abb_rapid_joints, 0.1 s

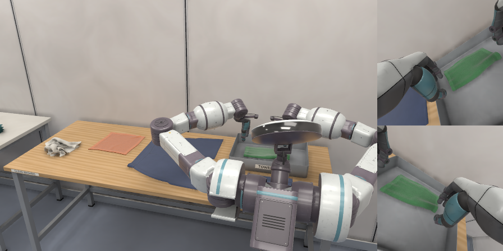R joints 137 31 -88 102 63 -83 72, 822 2 955, 2 0 -100, 100 0 2, 37, tips 21 30 153, 30 87 155, 6 87 154. L joints -39 125 87 107 69 -71 56, 825 237 957, 4 -1 -100, -100 0 -4, 37, tips 21 -29 153, 30 -87 155, 6 -87 155. Torso joints 250. Base. Camera -966 -21 1799, 87 30 -40, 31 -95 -2
T_ROB_R: MoveAbsJ [137.3,30.7,-88.1,101.8,63.1,-82.7,72.2], vmax, fine, tool0;
T_ROB_R: g_MoveTo 36.8;
T_ROB_R: Set_thumb [20.9,29.8,152.7];
T_ROB_R: Set_index [30.1,86.9,154.6];
T_ROB_R: Set_middle [5.6,87.0,154.3];
T_ROB_L: MoveAbsJ [-38.7,124.9,86.7,106.5,68.5,-71.2,55.5], vmax, fine, tool0;
T_ROB_L: g_MoveTo 37.2;
T_ROB_L: Set_thumb [21.1,-29.3,153.4];
T_ROB_L: Set_index [29.9,-86.8,154.6];
T_ROB_L: Set_middle [5.7,-87.0,154.8];
Set_torso [250.4];
Set_base [0.0,0.0,0.0];

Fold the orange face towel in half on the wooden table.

T_ROB_R: MoveAbsJ [137.3,30.6,-88.2,101.8,63.1,-82.7,72.3], vmax, fine, tool0;
T_ROB_R: g_MoveTo 37.4;
T_ROB_R: Set_thumb [20.9,29.7,153.3];
T_ROB_R: Set_index [29.8,87.5,155.0];
T_ROB_R: Set_middle [5.6,87.0,154.4];
T_ROB_L: MoveAbsJ [-38.7,124.8,86.7,106.5,68.6,-71.1,55.5], vmax, fine, tool0;
T_ROB_L: g_MoveTo 37.5;
T_ROB_L: Set_thumb [21.3,-29.0,153.6];
T_ROB_L: Set_middle [5.7,-87.1,154.7];
Set_base [0.0,9.5,0.0];
